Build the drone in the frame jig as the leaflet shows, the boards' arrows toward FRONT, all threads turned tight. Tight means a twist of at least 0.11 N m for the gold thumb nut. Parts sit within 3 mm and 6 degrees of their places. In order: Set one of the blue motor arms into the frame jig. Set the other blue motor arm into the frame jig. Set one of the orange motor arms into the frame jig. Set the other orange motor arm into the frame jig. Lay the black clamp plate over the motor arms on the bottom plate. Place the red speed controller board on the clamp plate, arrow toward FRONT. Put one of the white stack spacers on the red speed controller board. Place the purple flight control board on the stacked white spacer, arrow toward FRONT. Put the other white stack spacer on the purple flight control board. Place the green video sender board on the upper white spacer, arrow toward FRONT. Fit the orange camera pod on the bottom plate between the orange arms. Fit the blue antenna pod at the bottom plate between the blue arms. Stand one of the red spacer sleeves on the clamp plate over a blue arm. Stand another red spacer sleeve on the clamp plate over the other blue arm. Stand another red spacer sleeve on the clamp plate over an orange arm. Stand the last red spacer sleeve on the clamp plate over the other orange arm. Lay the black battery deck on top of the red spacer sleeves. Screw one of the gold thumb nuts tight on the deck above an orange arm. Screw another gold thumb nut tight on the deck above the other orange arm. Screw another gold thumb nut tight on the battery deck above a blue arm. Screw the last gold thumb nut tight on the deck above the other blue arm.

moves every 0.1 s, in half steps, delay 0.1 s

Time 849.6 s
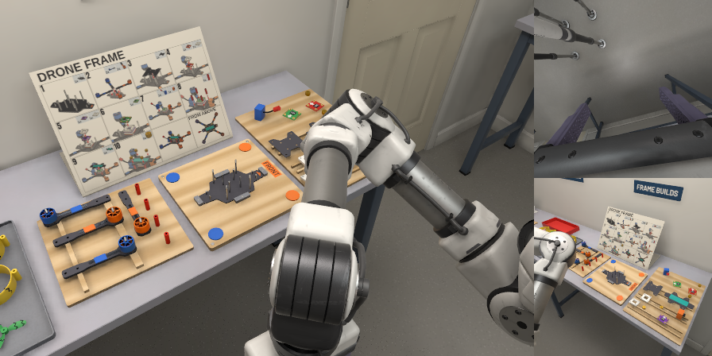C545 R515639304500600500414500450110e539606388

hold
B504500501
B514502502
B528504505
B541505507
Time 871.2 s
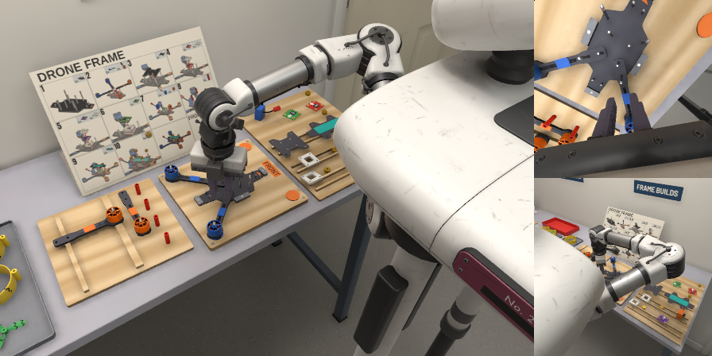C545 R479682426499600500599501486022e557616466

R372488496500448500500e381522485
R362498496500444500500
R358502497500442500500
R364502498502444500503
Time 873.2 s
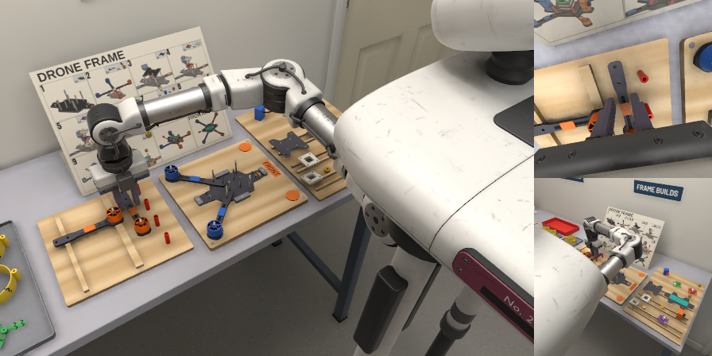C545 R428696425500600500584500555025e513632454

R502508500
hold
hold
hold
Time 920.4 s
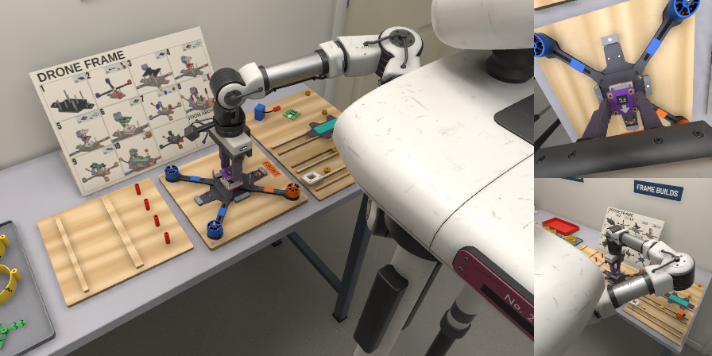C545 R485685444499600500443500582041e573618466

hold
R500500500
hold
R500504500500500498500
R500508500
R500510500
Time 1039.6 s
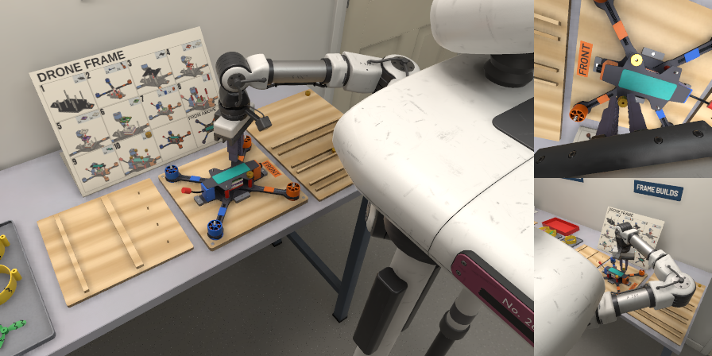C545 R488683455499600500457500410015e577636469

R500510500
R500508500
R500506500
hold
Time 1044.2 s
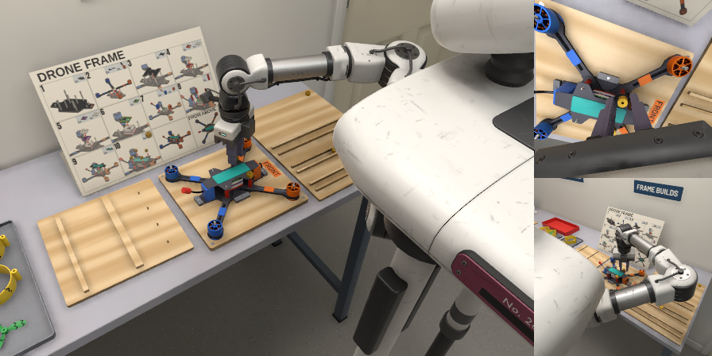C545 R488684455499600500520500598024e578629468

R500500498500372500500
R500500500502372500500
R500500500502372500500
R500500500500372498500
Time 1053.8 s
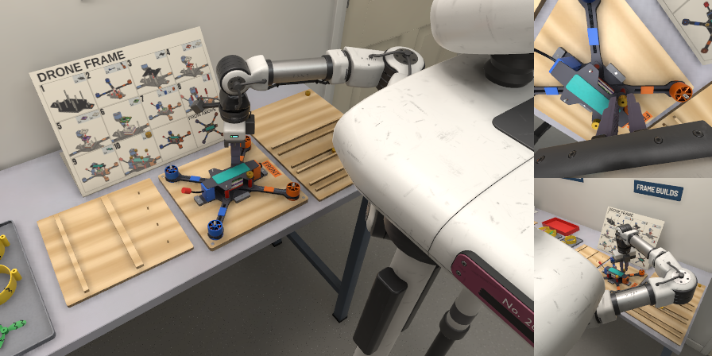C545 R488684455500600500518500598015e578628468

R500500500500628500500e501480496
R500500502500628500500
R500500502500628500500
R500500502500628500500
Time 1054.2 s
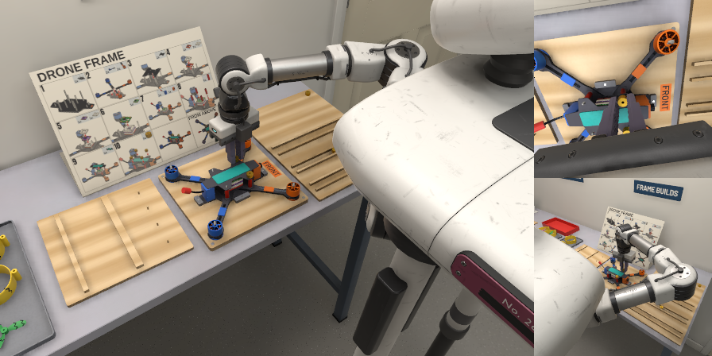C545 R488684455500600500588500548015e577623467

R500500500500628500500
R502500500500626500504
R502500500500622500500
R502500500500602500500e499478494
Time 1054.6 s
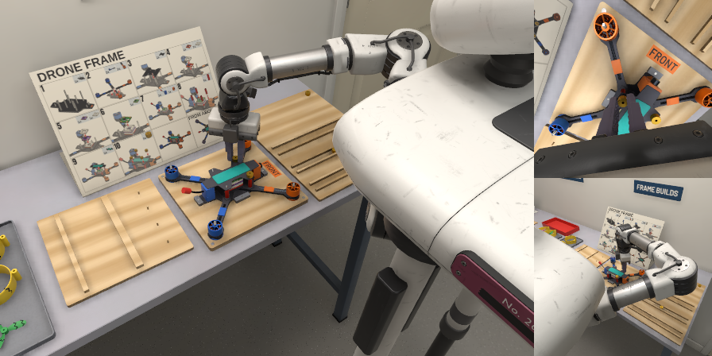C545 R488684455500600500596500472014e577618465

R500500500500572500510
R500500500500518500500
R500500500500466500500
R500500500500418500500
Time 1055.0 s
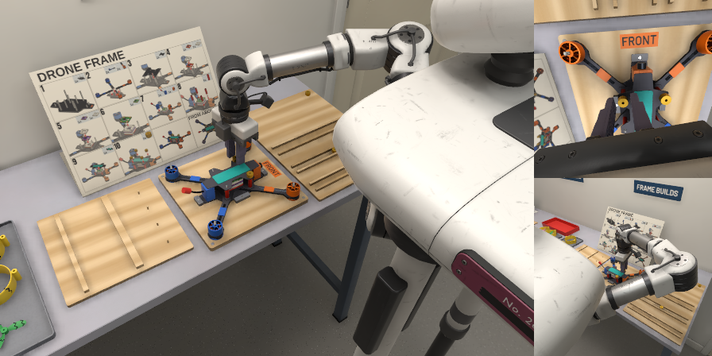C545 R488684455499600500574501432024e577615465

R500500500500388500500
R500500500500374500500
R500500500500372500500
R500500500500372500500e500536508
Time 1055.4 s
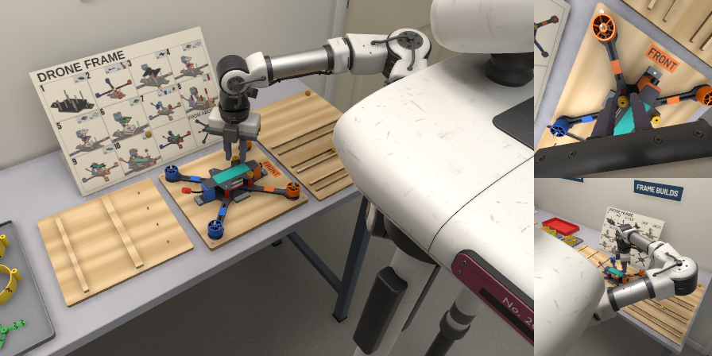C545 R488684455499600500600501502024e578621466

R498500500502372500500
R500500500502372500500
R500500500500372500500
R500500500500372500500
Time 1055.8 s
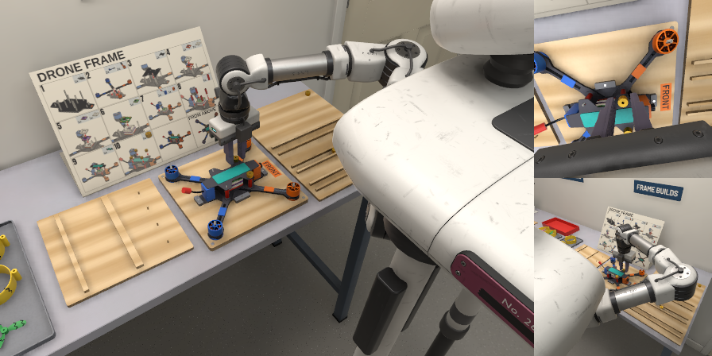C545 R488684455499600500561500580024e578627468

R498500500500372500500
R500500500502372500500
R500500500500372500500e495530505
R500500500500372498500
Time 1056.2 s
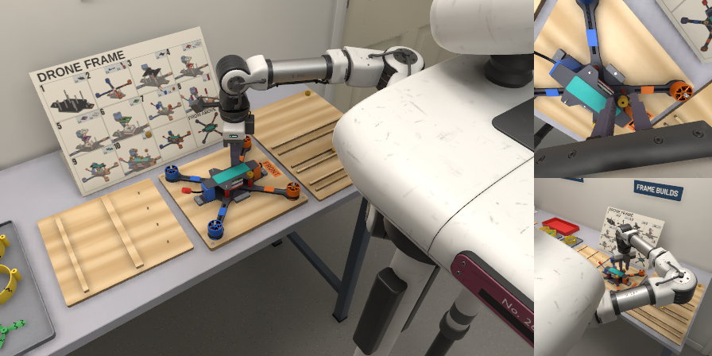C545 R488684455499600500476499597024e578632468

R498502500500374498500
R500502500502374500500
R500500500500372500500
R502498500500372500500
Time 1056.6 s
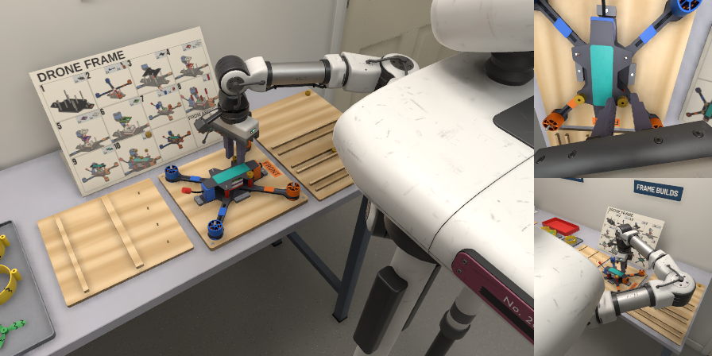C545 R488685455499600500409499542024e577636469

R500500500500372500500e496522501
R500500500500372500500
R500500500500372500500
R500498500500372498500
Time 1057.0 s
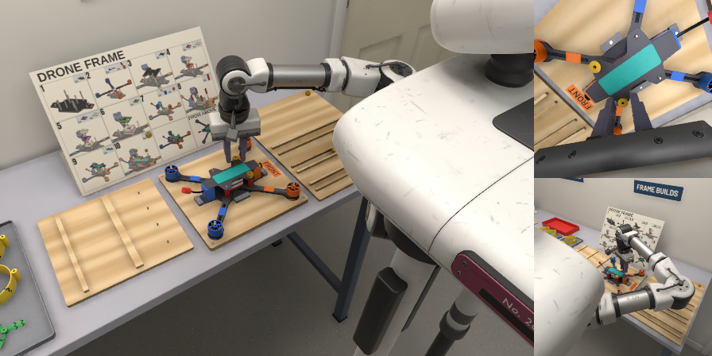C545 R488684455499600500410499456024e577640469

R500500500500376498484
R500502500500398500500
R500502500500424500500
R500500500500458500500
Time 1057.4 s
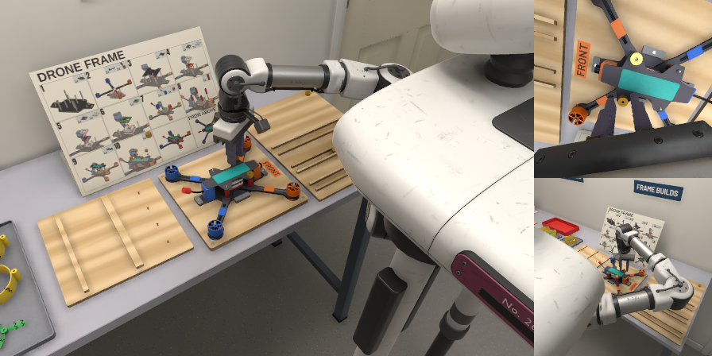C545 R488684455500600500462500408024e576641469

hold
hold
hold
hold
hold
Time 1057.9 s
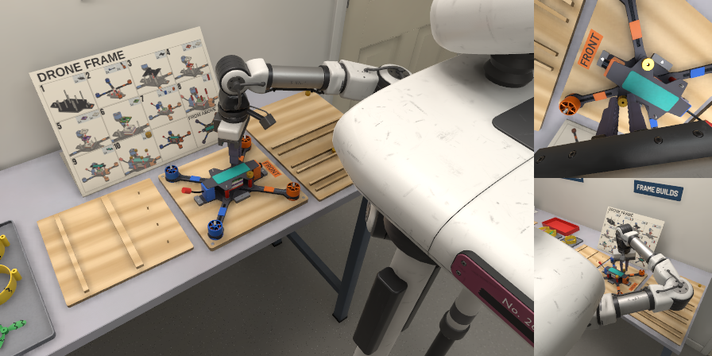C545 R488685455500600500479500402015e576641469

R500500500500524500500
R500500500500554500500
R500500500500588500500e500498500
R500500500500610500500
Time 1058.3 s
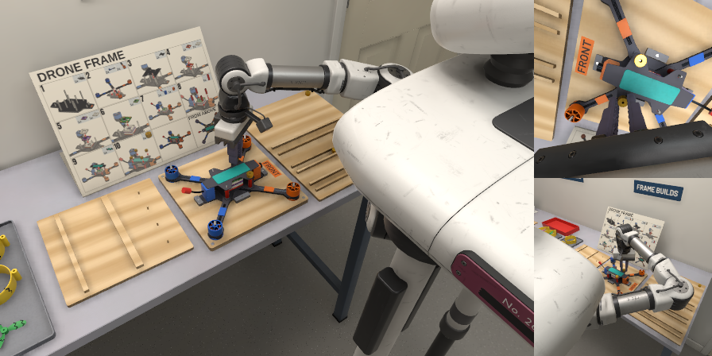C545 R488685455500600500448500415015e576641469

R500500500500624500500
R500500500500628500500
R500500500500628500500
R500500500500628500500
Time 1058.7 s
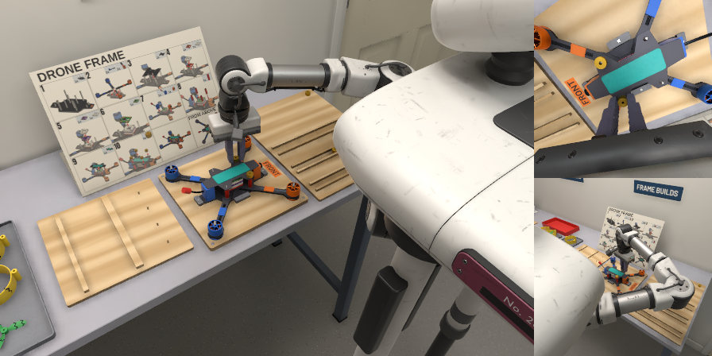C545 R488685455500600500401500485015e576638469

R500500500500628500500
R500500500500628500500
R500500500500628500500
R500500500500628500500
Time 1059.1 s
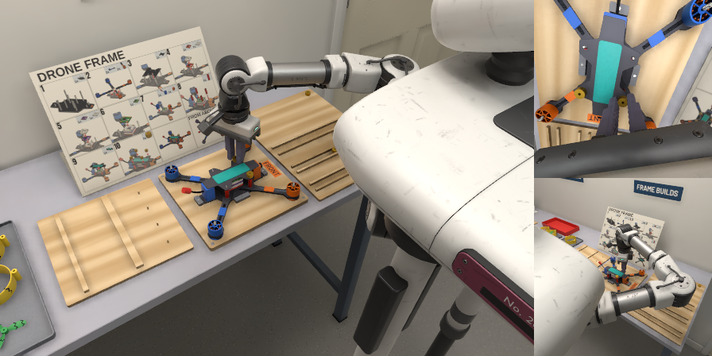C545 R488685455500600500419500559015e577635469

R500500500500628500500e500488498
R500500500500628500500
R500500500500628500500
R500500500500626500500
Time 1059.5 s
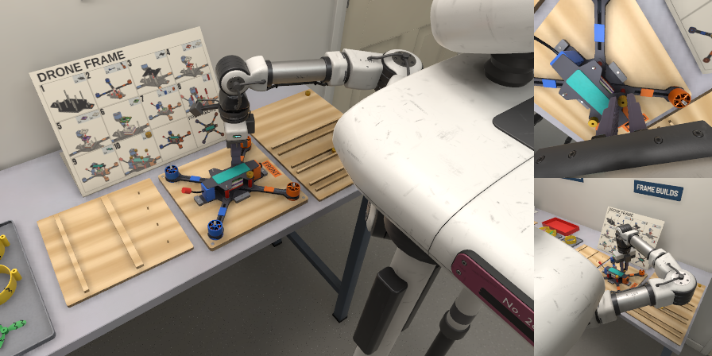C545 R488685455500600500507500600015e577631468

R500500500500626500500
R500500500500628500500
R500500500500628500500
R500500500500628500500
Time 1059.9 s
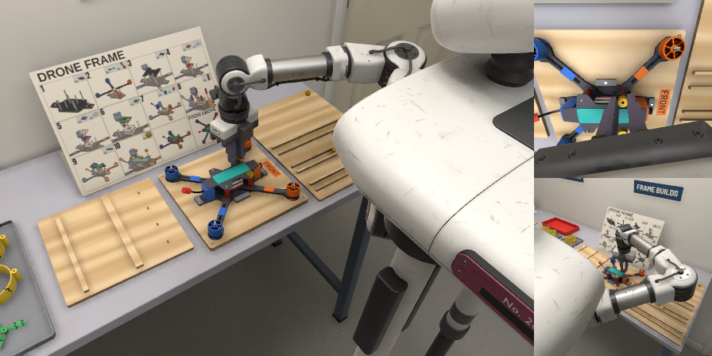C545 R488685455500600500575500566015e577627468

R500500500500628500500
R500500500500628500500
R500500500500628500500e502472492
R500500500500624500500
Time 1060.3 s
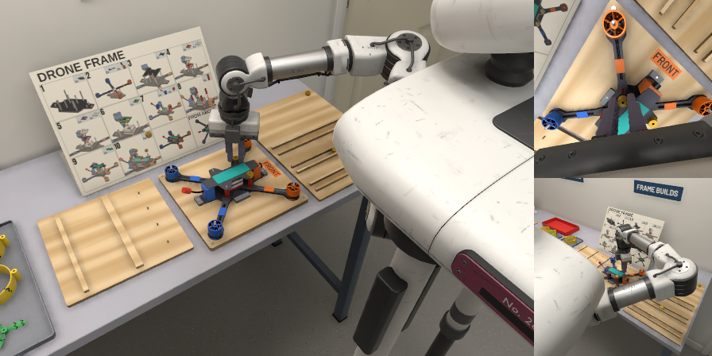C545 R488685455500600500596500472015e577619466

R502500500500602500500
R502500500500572500510
R502500500500518500509
R500500500500466500500
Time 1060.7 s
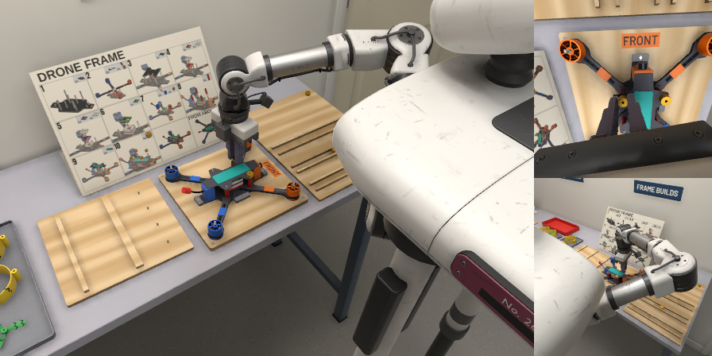C545 R488685455499600500571500429017e577615464

R500500500500420500500e502528509
R500500500500392500500
R500500500500378500500
R500500500502376500500
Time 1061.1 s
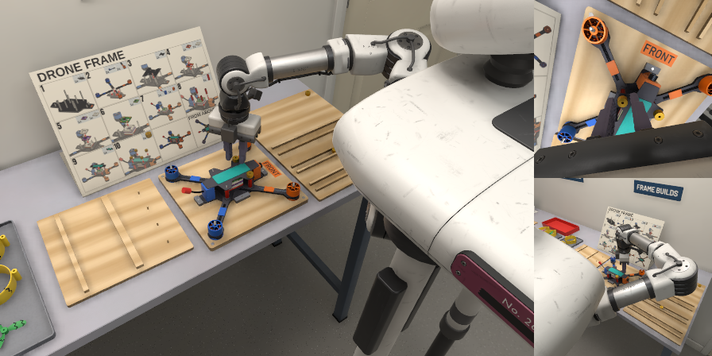C545 R488685455499600500598501478024e578619466

R500500500502378500500
R498500500500378500500
R500500500500376498500e497532507
R500500500500376500500
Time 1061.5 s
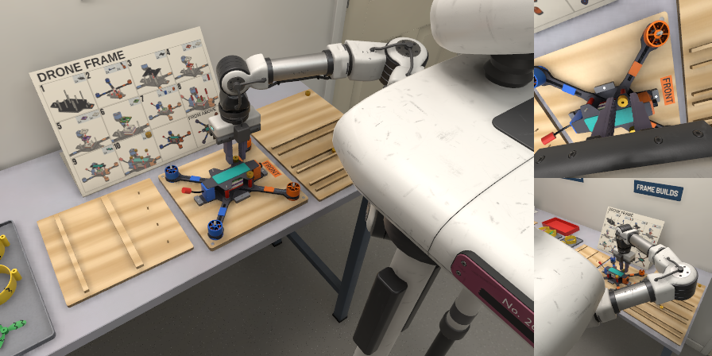C545 R488685455500600500573500568024e578626467

R500500500500376500500
R500500500500376500500
R498500500502376500500
R500500500502378500500
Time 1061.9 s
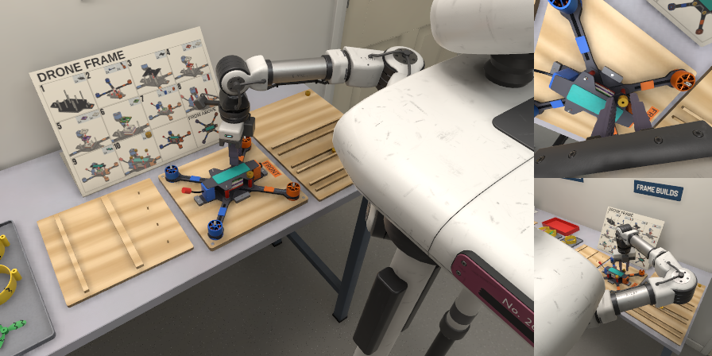C545 R488685455499600500495500600024e577631468

R500500500500378500500
R500500500500376500500
R500500500500376500500e493526503
R500500500500376498500
